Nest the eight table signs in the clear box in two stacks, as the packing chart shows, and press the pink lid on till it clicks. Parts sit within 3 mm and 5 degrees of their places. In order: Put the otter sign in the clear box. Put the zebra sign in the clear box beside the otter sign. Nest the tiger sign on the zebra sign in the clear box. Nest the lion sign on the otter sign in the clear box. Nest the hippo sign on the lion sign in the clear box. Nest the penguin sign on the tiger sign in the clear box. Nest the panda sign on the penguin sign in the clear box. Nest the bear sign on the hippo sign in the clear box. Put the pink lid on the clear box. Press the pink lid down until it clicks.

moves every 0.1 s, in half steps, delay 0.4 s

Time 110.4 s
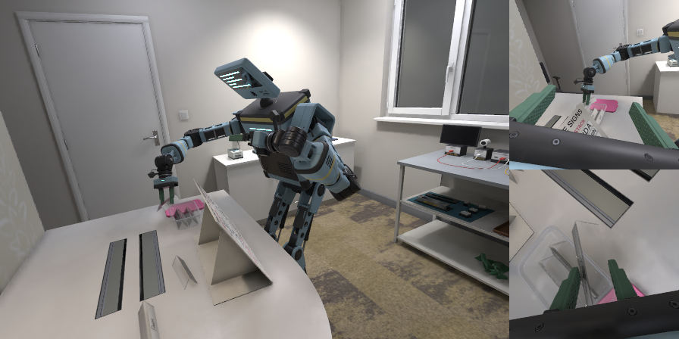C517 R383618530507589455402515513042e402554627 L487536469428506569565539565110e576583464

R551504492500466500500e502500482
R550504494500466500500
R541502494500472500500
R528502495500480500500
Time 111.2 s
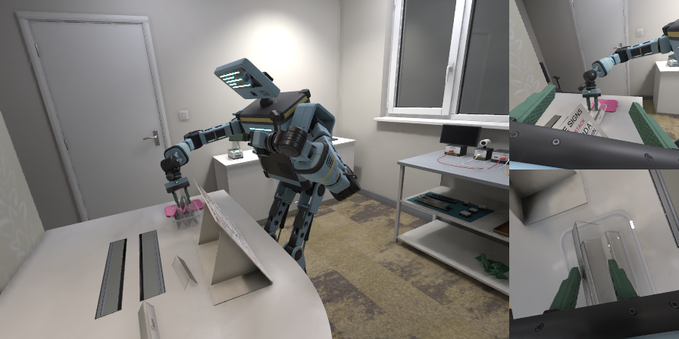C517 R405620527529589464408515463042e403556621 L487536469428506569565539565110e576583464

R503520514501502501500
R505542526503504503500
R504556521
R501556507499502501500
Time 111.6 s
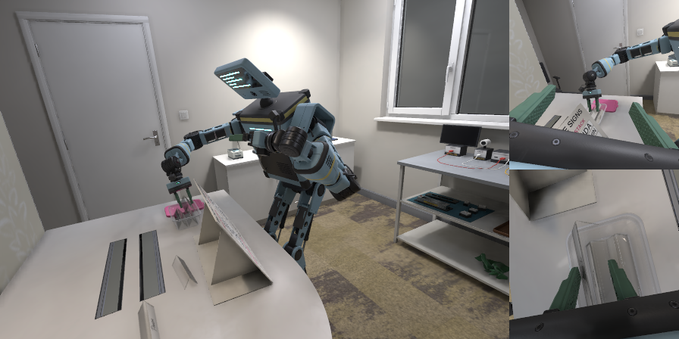C517 R407620526531589466411515458042e403557619 L487536469428506569565539565110e576583464

R500544500
R499528499
R500512500
hold
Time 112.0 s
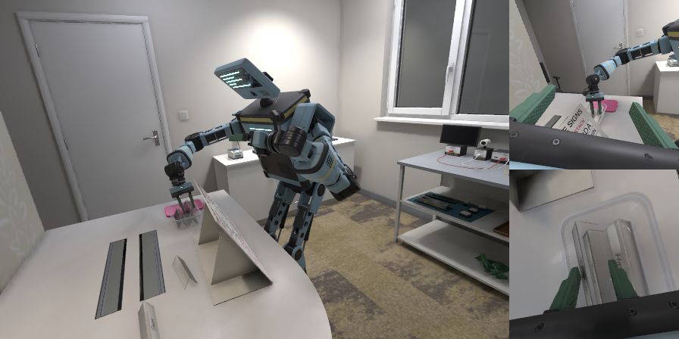C517 R408629530529590466410514460042e404559622 L487536469428506569565539565110e576583464

hold
R500500500500500500503
hold
R500492500
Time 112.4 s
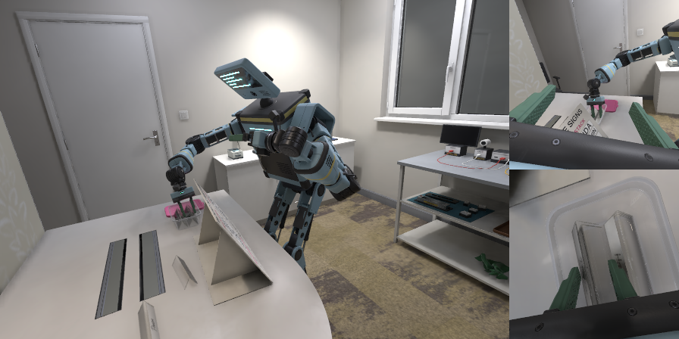C517 R408635530528590466409513460042e405563621 L487536469428506569565539565110e576583464

R500478500
R500452500
R500426500
R490416507501502499500e488452517
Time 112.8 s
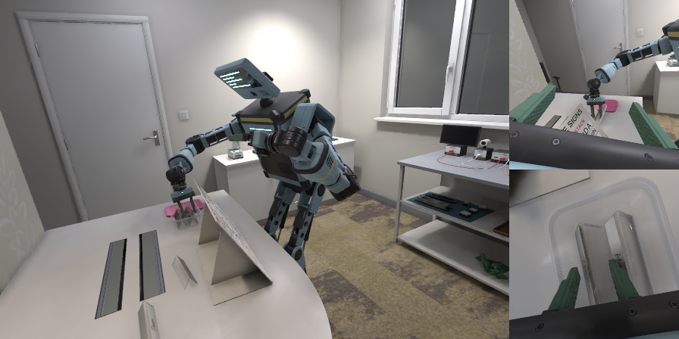C517 R408634530528590466409513460044e405563621 L487536469428506569565539565110e576583464

R474418519501508499500
R454440533500516500500
R433480548500522500500
R421508557501526499500
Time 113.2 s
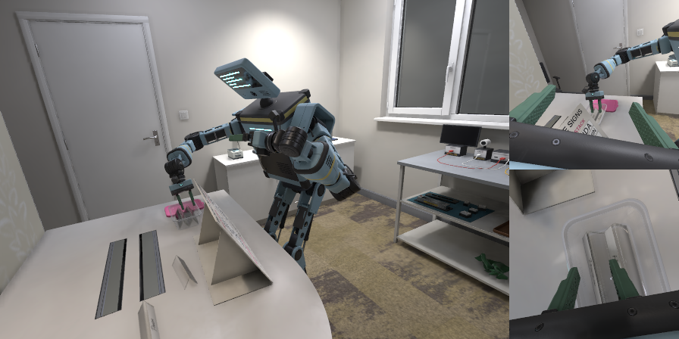C517 R408622530528590466409513460045e403558623 L487536469428506569565539565110e576583464

R418520559500528497500
R418520559499528499500
R417520561500528500500
R417520561500530500500
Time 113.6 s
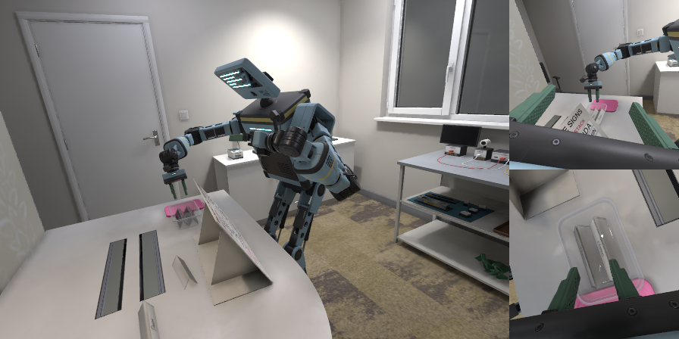C517 R396613539523590462405514473045e402551632 L487536469428506569565539565110e576583464

R416522559500530500500
R416522559500528500500e504500524
R418520559500528500500e504500518
R427516554499526501500e503504514
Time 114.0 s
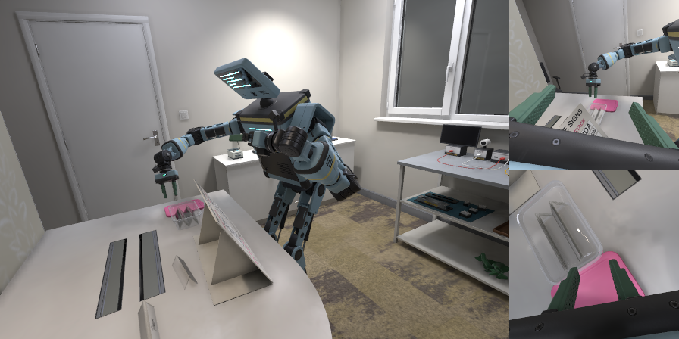C517 R378617552516589458401515494045e402553642 L487536469428506569565539565110e576583464

R444514540499520501500
R466512525500512500500
R484504510
hold
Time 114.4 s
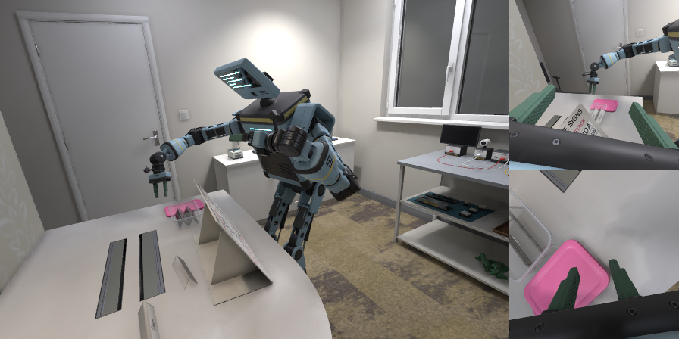C517 R359621565506589455402515516045e403554648 L487535469428506569565539565110e576583464

hold
B501500501
B504503506
B510507516
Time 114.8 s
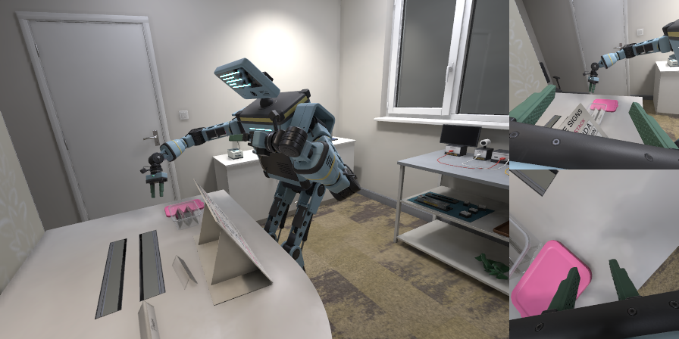C517 R353623570503589454404515523045e404555649 L487536469428506569565539565110e576583464

B518511529
R500500494 B526516541
B532520550
B537524558
B541527566
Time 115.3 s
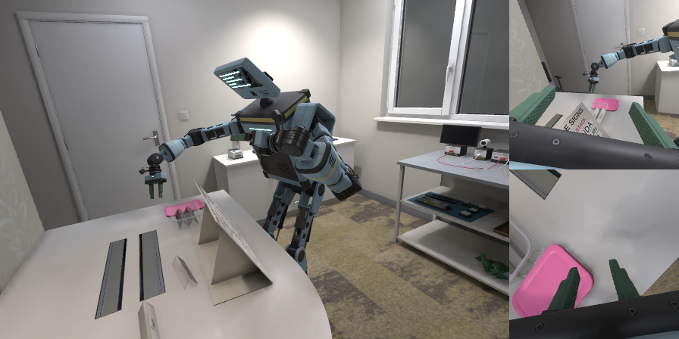C517 R353623564504589454403515521045e402555643 L489535467426507567564540566110e578583463

B543530571
B545531574
B546532576
B546531576
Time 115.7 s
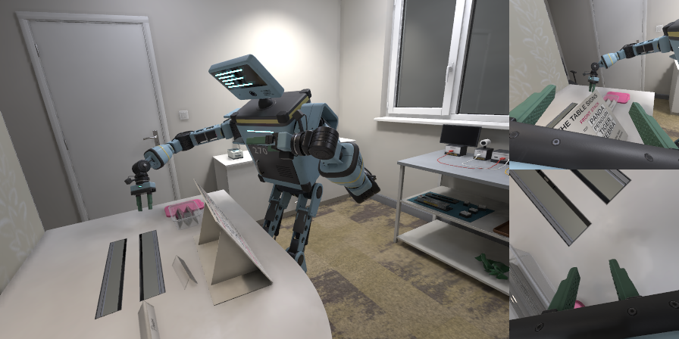C517 R354623522511589455401515506045e391555608 L504536446417507555553539575110e592583455

B544530573
B542528568
B538525562
B533522554
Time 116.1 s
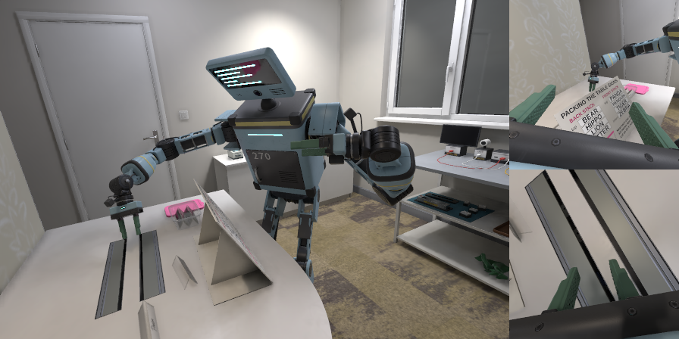C517 R369623460521589459403515484045e386555552 L532536419407506535535539585110e616583448

B528518544
B521513534
B514509523
B507504511
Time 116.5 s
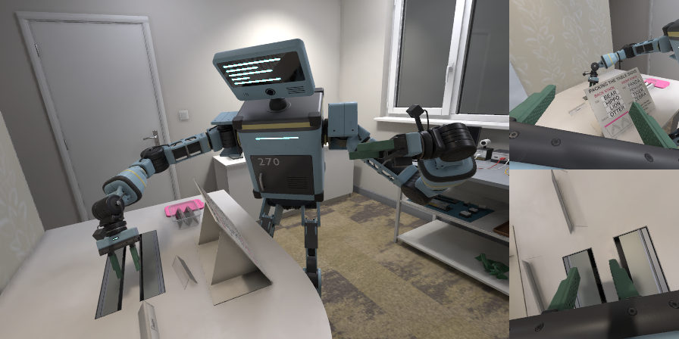C517 R396623405529589465408515463045e392555499 L563536400401506515516539591110e639583447

hold
hold
hold
hold
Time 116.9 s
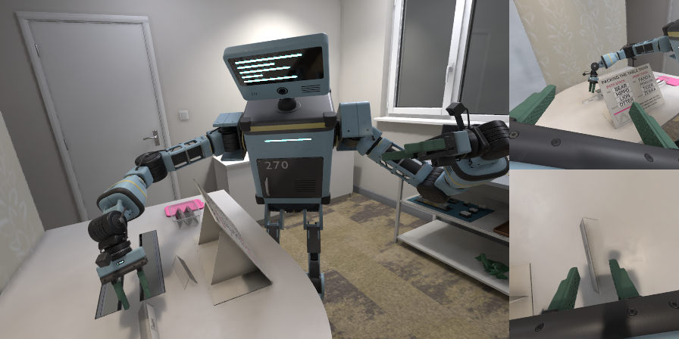C517 R414623380532589468413515454045e400555473 L581536393400506504506539592110e651583448

hold
hold
hold
R507522493500500500506
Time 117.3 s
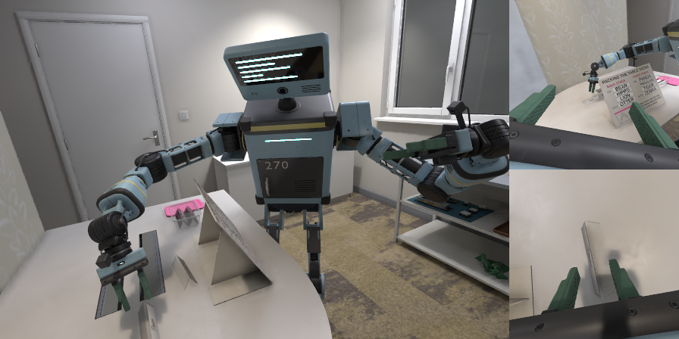C517 R414623380533589468413515453045e400555472 L581536393400507503506539592110e651583448

R516546485
R520566478
R517572478
R510560485
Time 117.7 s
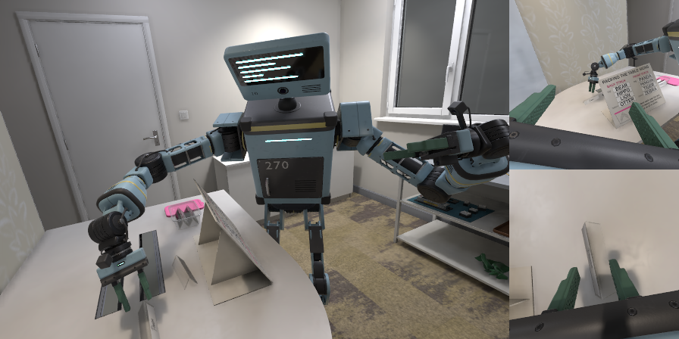C517 R414623379533589468413515453045e400555472 L581536393400506503506539592110e651583448

R504538490
R501516496
hold
hold
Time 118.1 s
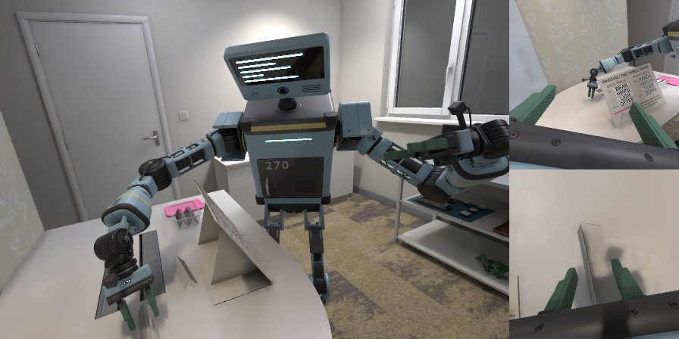C517 R418636375533589468413515453051e406562465 L582536393400506503506539592110e651583448

hold
R501512499501498499497
hold
R506510500501498499497
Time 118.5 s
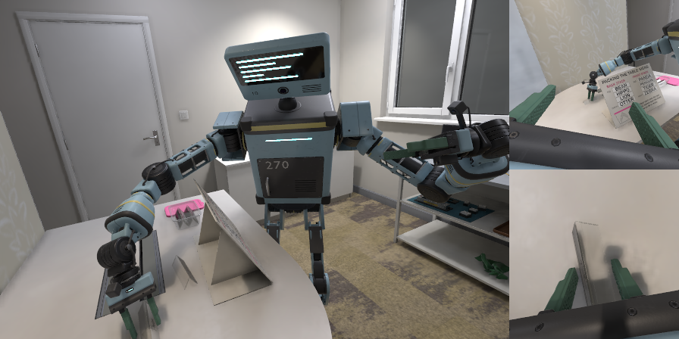C517 R418639374532589467413514453050e408564464 L582536393400506503506539592110e651583448

hold
R506510500501498499497
hold
R507510502500498497497
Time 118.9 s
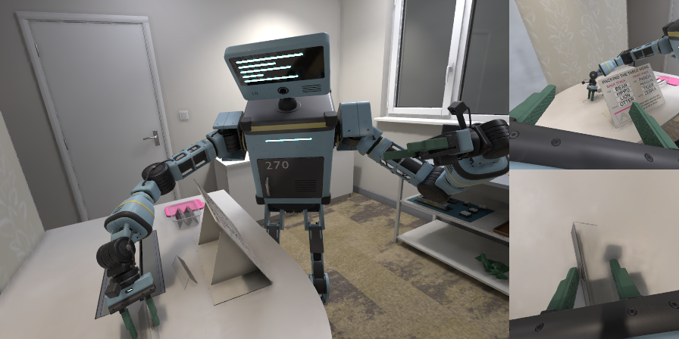C517 R418640374532589467413514453047e408564464 L582536393400506503506539592110e651583448

hold
hold
hold
R507506502
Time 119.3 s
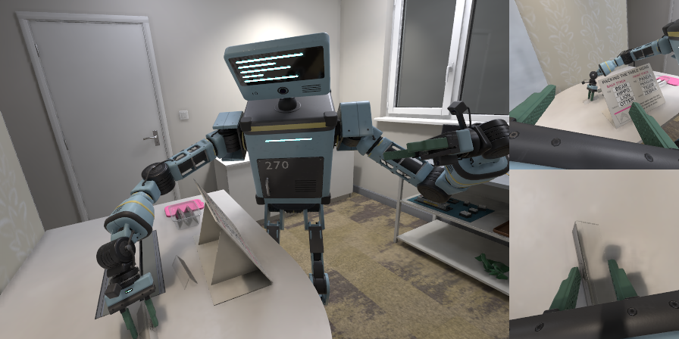C517 R418640374531589467413513453042e408564464 L582536393400506503506539592110e651583448

R507486502
R507458502
R500422506501500499500
R500404517
R496410542
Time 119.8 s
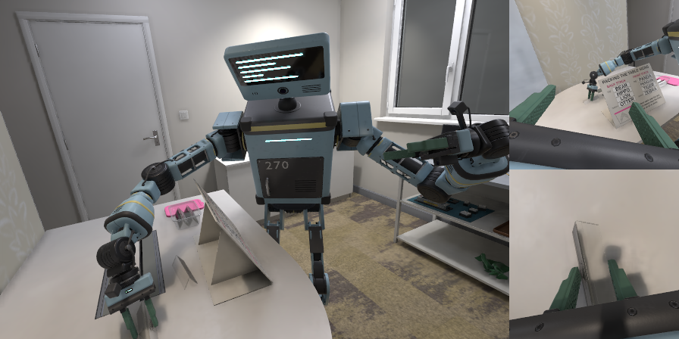C517 R418640374532589467413514453042e408564464 L582536393400506503506539592110e651583448

R495430569
R493458590500502500500
R491482603e456472598
R491496606e466478597
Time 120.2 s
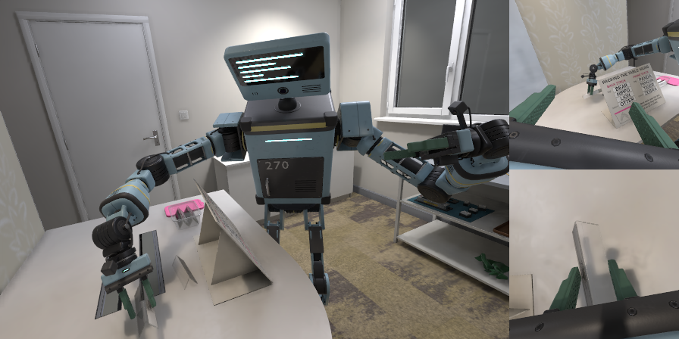C517 R419623377532589468413514453042e403557468 L582536393400506503506539592110e651583448

R493500607501500499500e474482597
R493500607501502499500
R493502607
R493500607
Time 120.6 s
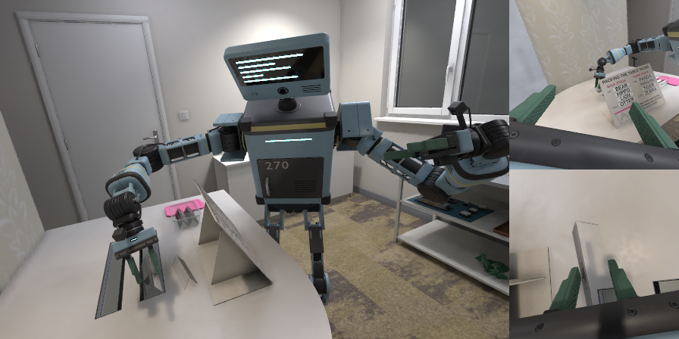C517 R417615397532589467412514454042e392549487 L582536393400506503506539592110e651583448

R493500607
R493500607500502500500
R493500607
R491500606e524476597
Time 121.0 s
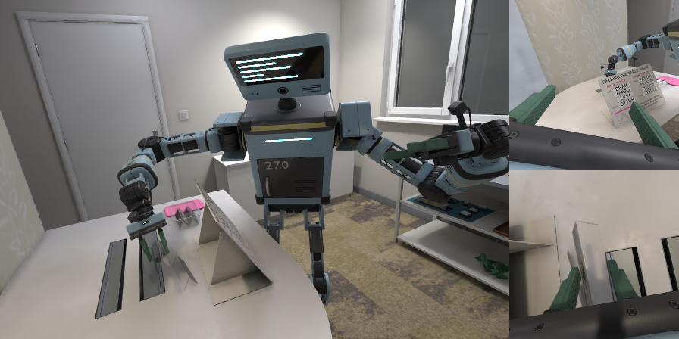C517 R415615420531589467412514455042e388545509 L582536393400506503506539592110e651583448

R493500605501502499500e531476598
R493500605e537472590
R493500605e544468591
R493502605e551472590
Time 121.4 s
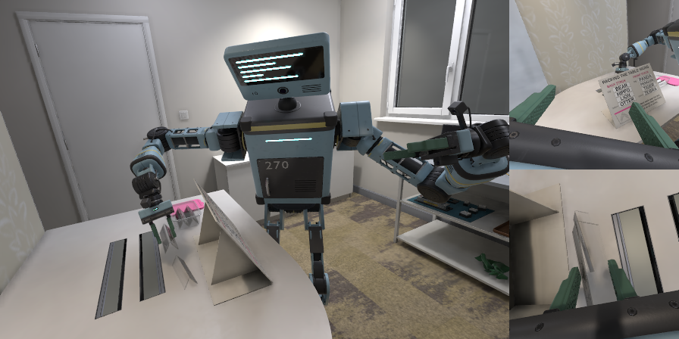C517 R413615444531589466411514456042e389538531 L582536393400506503506539592110e651583448

R493500605500502500500
R493500605
R491500600e567480575
R493500582501500499500
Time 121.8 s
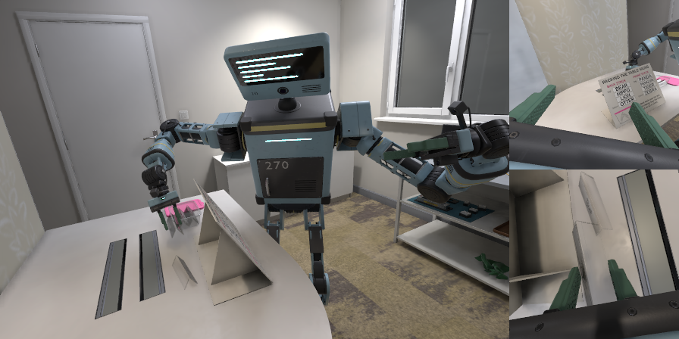C517 R412615468531589466411514457042e398532553 L582536393400506503506539592110e651583448

R496500559
R498500532
R498500510
hold
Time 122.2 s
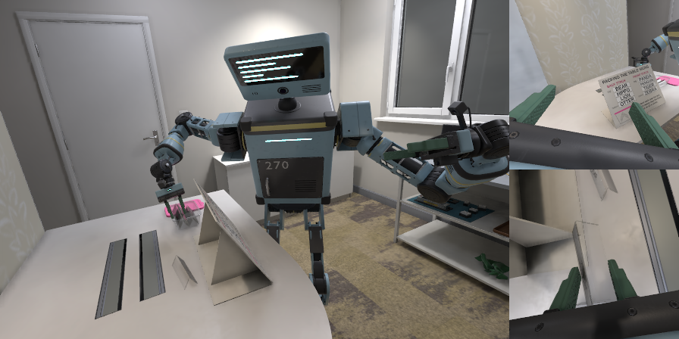C517 R410615490530589465410514458042e412526570 L582536393400506503506539592110e651583448

hold
hold
hold
R499500501
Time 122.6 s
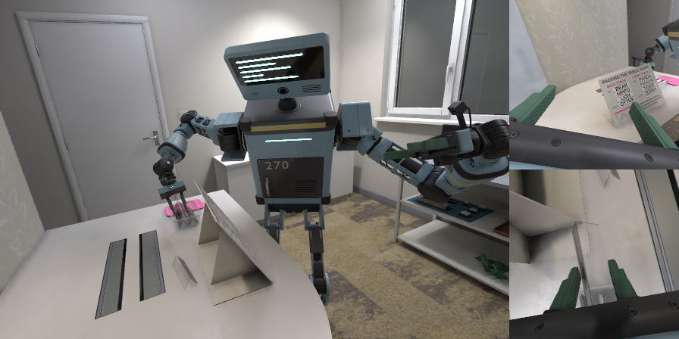C517 R410615496531589466411515458042e417525576 L582536393400506503506539592110e651583448

hold
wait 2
R499500499500502500500
hold
B499500500
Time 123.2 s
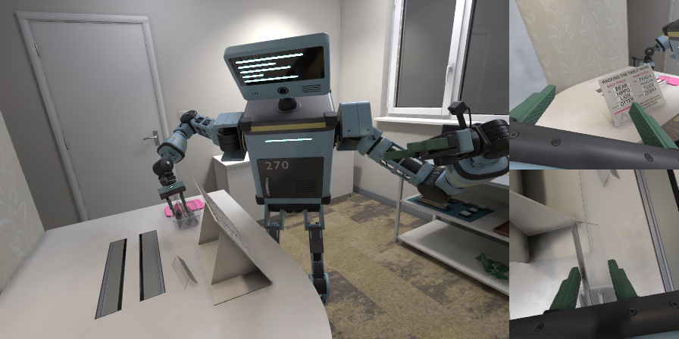C517 R410615496531589466411515458042e417525575 L582536393400506503506539592110e651583448

hold
B498500501
R499500499
R500500497 B498499502
R500500497 B498499502
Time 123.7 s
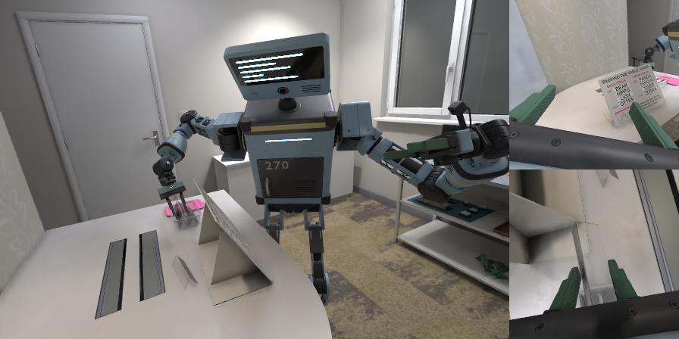C517 R409615496530589466410515459042e417525576 L582536393400506503506539592110e651583448

R499500499 B497500502
R499500499500502500500 B497500502
R500498497 B496500502
R499500496 B496499502
